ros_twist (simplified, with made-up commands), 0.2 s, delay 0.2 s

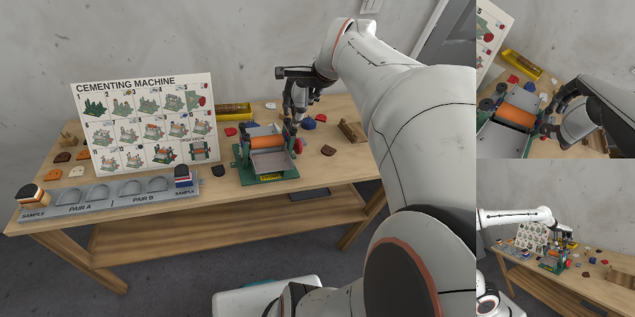R 551 -119 191, 5 -1 -100, 99 -12 5, 36, tips 21 37 176, 34 95 178, 9 95 178, -14 57 93, -31 56 85. Base. Head -10 46. Camera 20 142 588, 69 -12 -72, -17 -99 0

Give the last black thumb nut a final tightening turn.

twist: {linear: {x: -0.013, y: -0.004, z: 0.000}, angular: {x: 0.02, y: -0.05, z: 1.00}}
gripper: {position: 0.036}
thumb: {thumb_x: 0.000, thumb_y: 0.000, thumb_z: 0.000}
index: {index_x: 0.000, index_y: 0.000, index_z: 0.000}
middle: {middle_x: 0.000, middle_y: 0.000, middle_z: 0.000}
ring: {ring_x: 0.000, ring_y: 0.000, ring_z: 0.000}
little: {little_x: 0.000, little_y: 0.000, little_z: 0.000}
cmd_vel: {linear: {x: 0.000, y: 0.000}, angular: {z: 0.00}}
head: {pan: 0.00, tilt: 0.00}
